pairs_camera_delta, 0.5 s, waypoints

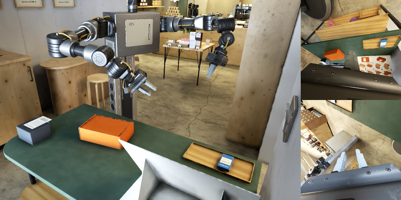R 4 -46 1060, 75 46 48, -66 60 46, 30. L 320 -135 1178, -42 90 13, 53 36 -77, 0. Base. Camera 672, 2 -91 -42

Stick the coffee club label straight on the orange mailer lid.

R: position x=+0 y=+0 z=+0 | L: position x=+0 y=+0 z=+0 rotation rx=-0.1 ry=-0.7 rz=-0.1 | base forward=+0 left=+0 turn_left=-2.0
